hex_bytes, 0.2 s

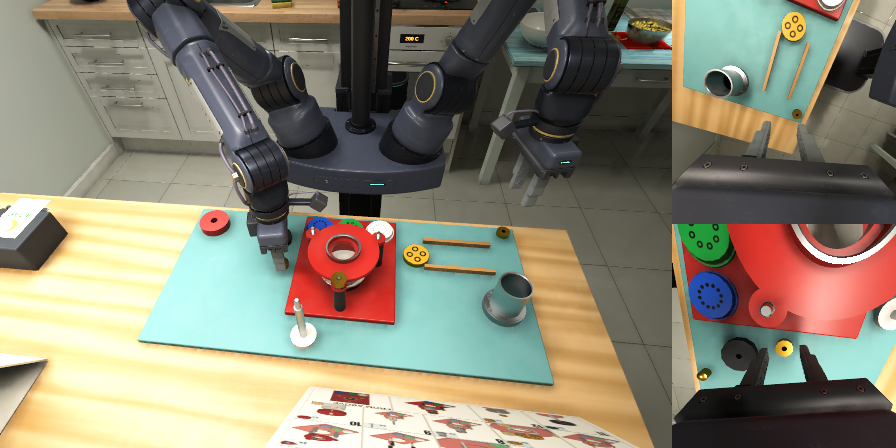R -127 583 460, 0 100 0, 9 0 -100, 44. L 320 452 491, 0 100 0, -12 0 99, 37. Base. Camera 1495, -2 73 68, 100 3 0

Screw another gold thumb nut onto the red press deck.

7F28027FB80080080099A800800800800800800A9C800800800
